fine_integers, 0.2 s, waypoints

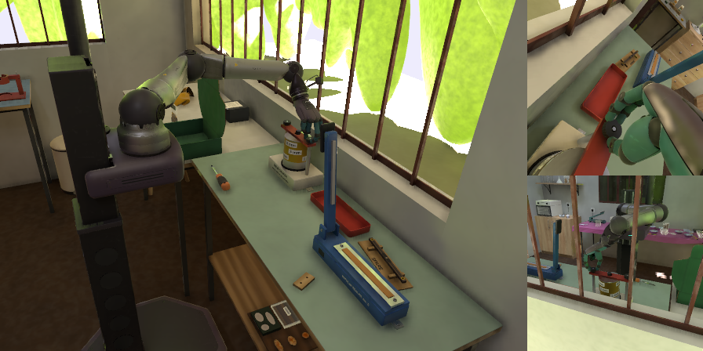R 637 38 200, 1 0 -100, 9 -100 0, 19, tips 7 30 123, 25 62 124, 6 67 125, -10 42 56, -22 42 51. Base. Camera -115 -1079 803, 40 77 -50, 90 -44 3
63716,3753,20000,31382,1339,216,1899,729,3035,12303,2451,6197,12431,635,6670,12481,-994,4212,5597,-2196,4211,5092,0,0,0

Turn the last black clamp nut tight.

63533,3585,20014,31403,1101,153,1882,678,2929,12304,2455,6400,12433,700,6873,12482,-994,4109,5701,-2193,4101,5200,-7,1,-1
